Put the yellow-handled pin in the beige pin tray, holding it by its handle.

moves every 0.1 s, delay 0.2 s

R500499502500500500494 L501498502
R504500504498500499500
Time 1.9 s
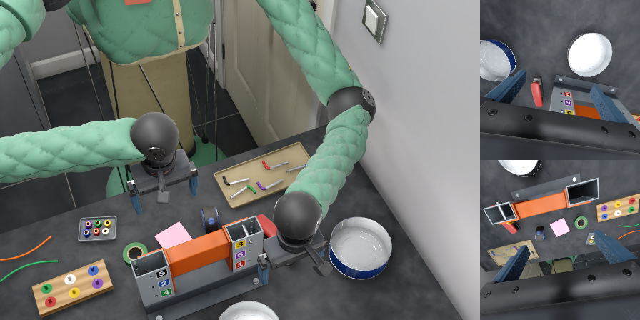C553 R460780432500600500407500463110e336742437 L525800401500600500407500463110e568793509

R511503507494500498487
R518507512490500496500
R524512515487500495488
R526516517485500494500
R528519518483500493488 L500499501
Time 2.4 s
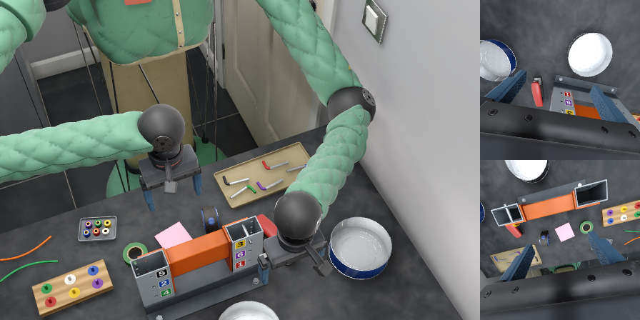C553 R466783435504599489407500463083e338743436 L525800401500600500407500463110e568793509

R527520517483500493500
R528522517483500493488
R528523517483500493500
R527523518484500493489
R527522518484500493500
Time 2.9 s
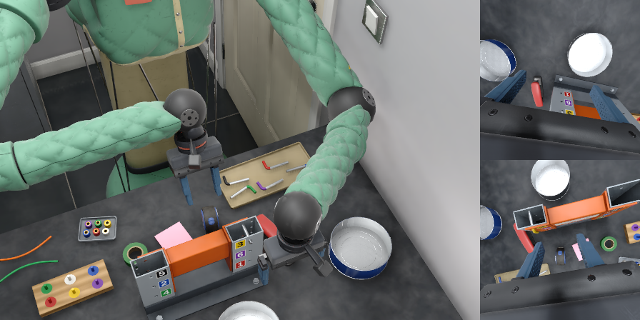C553 R481795443516590459407499463056e350750433 L525800401500600500407500463110e568793509

R525522517484500493495
R521518515487500494500
R514513511491500496500
R508507507494500498500
hold
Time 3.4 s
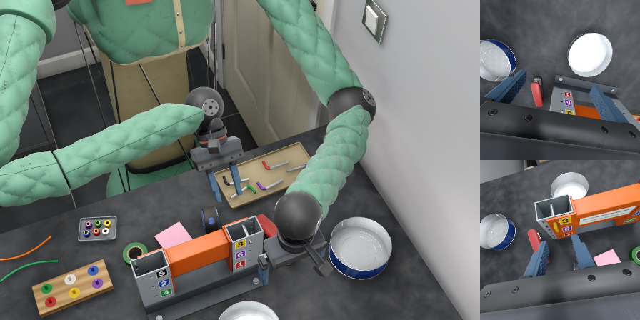C553 R494807451525573437407500464040e367761432 L525800401500600500407500463110e568793509

R501499501
hold
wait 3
R500497502
hold
hold
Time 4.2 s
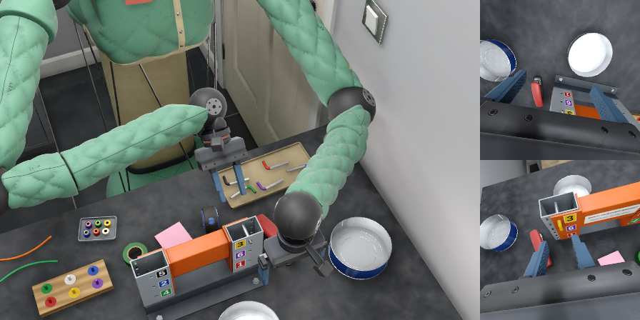C553 R496809452526571434407500464040e370763432 L525800401500600500407500463110e568793509

R500500501500500500495
R501506496
R503512491500499500488
R504516487
R504517485500499500496
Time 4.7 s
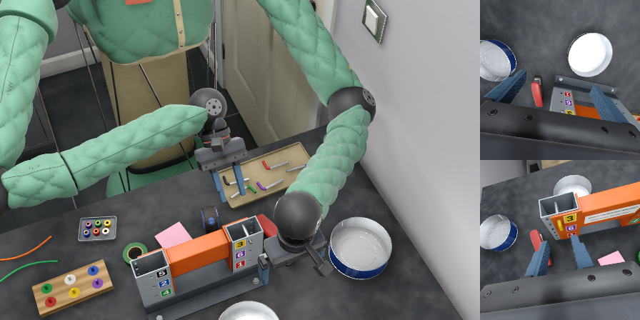C553 R496809451526571434407500464035e370763432 L525800401500600500407500463110e568793509

R504515486
R504511488
R505507490 L500498502
R504503492
R502500496
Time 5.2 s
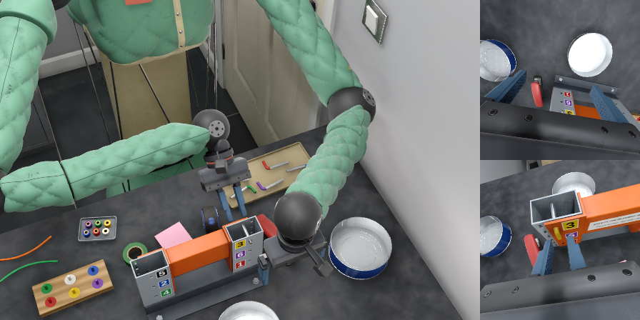C553 R498818443526571434407500463024e368766433 L525800400500600500407500463110e568793509

R501499500500500500497
hold
R500499502500500500478
R500499501
hold
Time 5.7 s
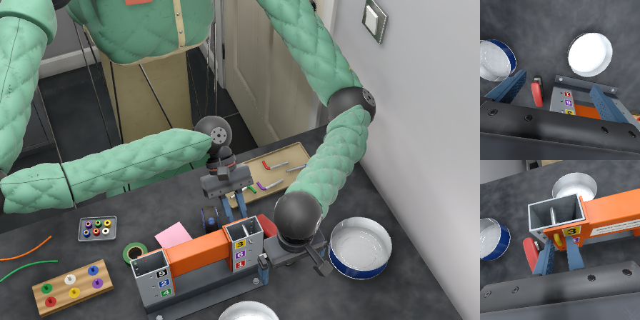C553 R499819441526571435407500462021e368766433 L525800401500600500407500463110e568793509

hold
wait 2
R496498509
R492498517
R491499522
R491499523
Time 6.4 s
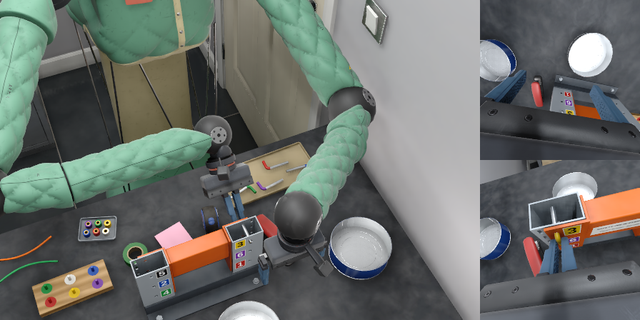C553 R498819442527571435407500462007e368766433 L525800401500600500407500463110e568793509

R491499523
R491499523
R492499524
R493500527501499500500
R498504533505497499500
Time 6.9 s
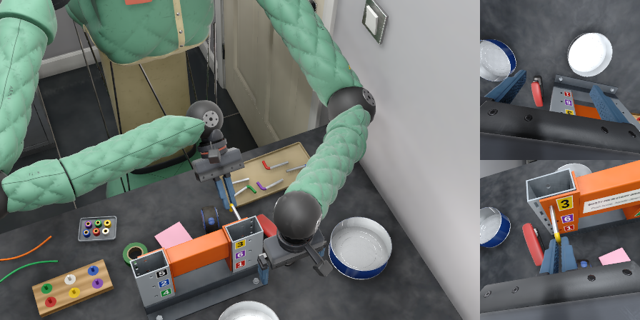C553 R493819453527571435407500462007e368769434 L525800401500600500407500463110e568793509

R503509539509494499500
R508513543512491498500
R511514544513489498500
R512514545514489498500
R512514545514489498500
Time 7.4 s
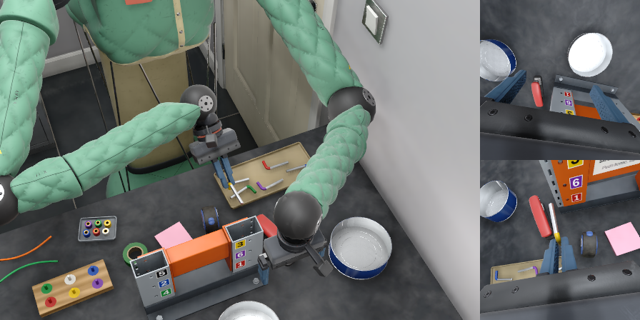C553 R494824472533577446411507455007e370775435 L525800401500600500407500463110e568793509

R512514545514489497500
R511514544514490497500
R510513542514490498500
R509511538512491498500
R507509530509493498500
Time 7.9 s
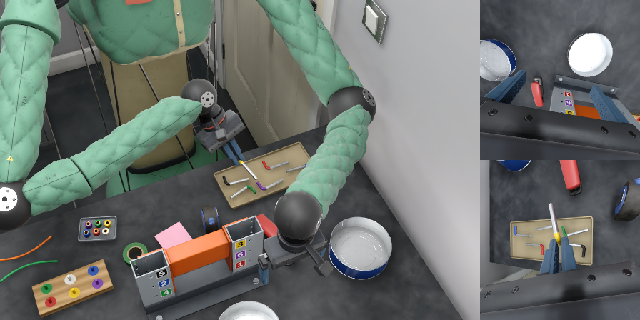C553 R500832496545586476422525442007e374784438 L525800401500600500407500463110e568793509

R505506521507495499500
R503502512
R501500505501499500500
hold
hold
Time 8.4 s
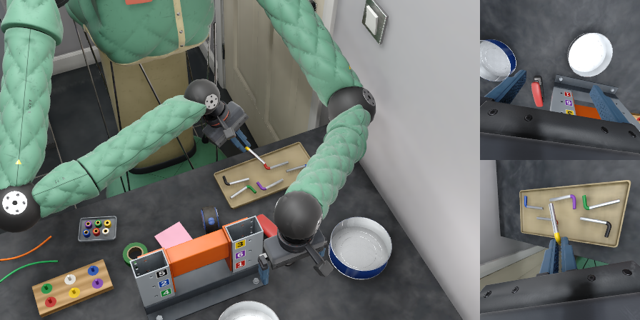C553 R504836510549587495430536438007e376790441 L525800401500600500407500463110e568793509

R501507500500499500500
R503517498500498500500
R504523497500497500500
R504525497499497500500
R503524498499498499500
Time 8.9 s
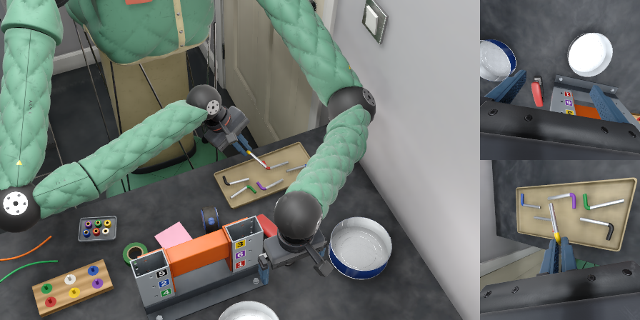C553 R505842509549587496431536437007e376792441 L525800401500600500407500463110e568793509

R502520500500498499500
R501516500500499500500
R500511500
R499506501
hold
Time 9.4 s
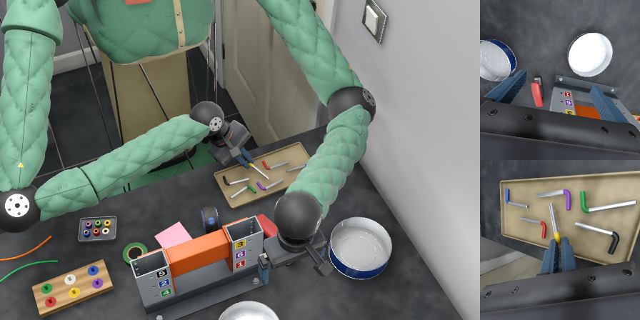C553 R507853508550587497434536434007e374796444 L525800401500600500407500463110e568793509

R500499501
hold
R500499501500500500510
R500499501500500500508
hold
hold
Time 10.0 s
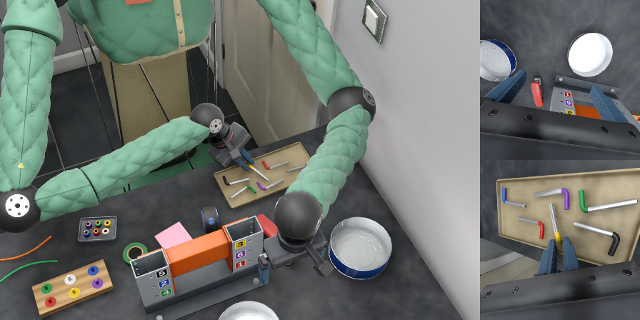C553 R507855508550587497434536434017e374797444 L525800401500600500407500463110e568793509

R500498501500500500504
R500497501
R499494501500500500513
R495487501
R490479502500500500509
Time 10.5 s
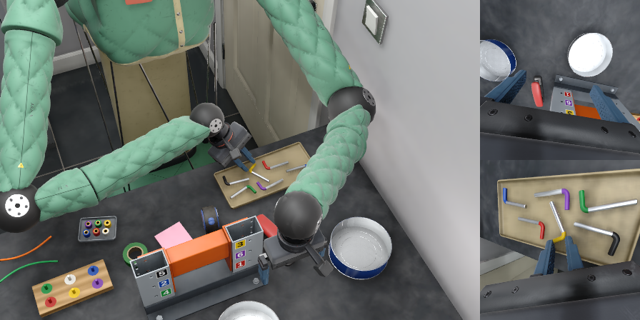C553 R507854508550587498434536434027e374797444 L525800401500600500407500463110e568793509

R486469502
R483460502500500500509
R482456502
R483459502500500500504
R486466502
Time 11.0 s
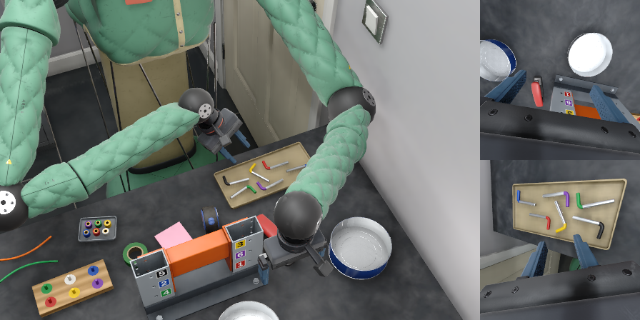C553 R500838509550587498434536435046e369790441 L525800401500600500407500463110e568793509

R490477501
R496487501
hold
R500499502
hold
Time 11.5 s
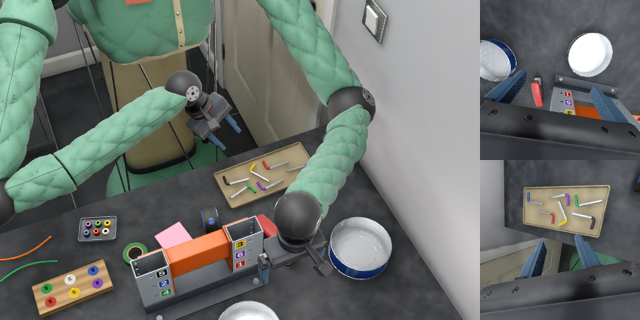C553 R494825509550587498434536435050e365781438 L525800401500600500407500463110e568793509

hold
hold
hold
R501500502
hold
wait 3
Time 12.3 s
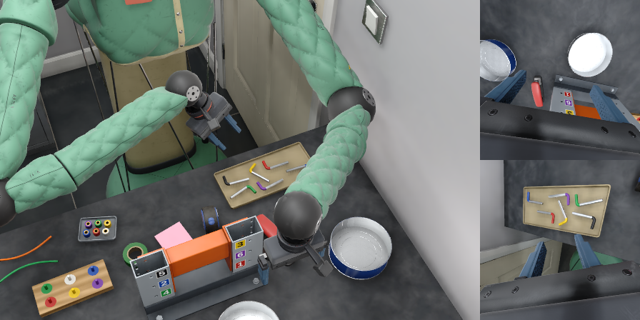C553 R494826509550587498434536435050e366781438 L525800401500600500407500463110e568793509

hold
hold
hold
hold
hold
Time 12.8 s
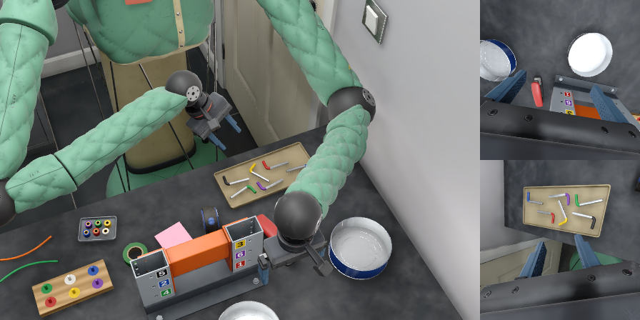C553 R494826509550587498434536435050e366781438 L525800401500600500407500463110e568793509

hold
hold
hold
hold
hold
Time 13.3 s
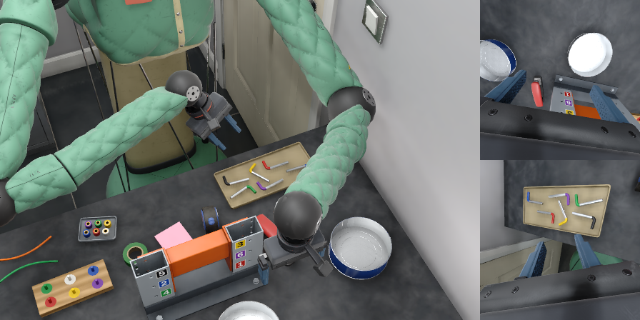C553 R494826509550587498434536435050e366781438 L525800401500600500407500463110e568793509

done
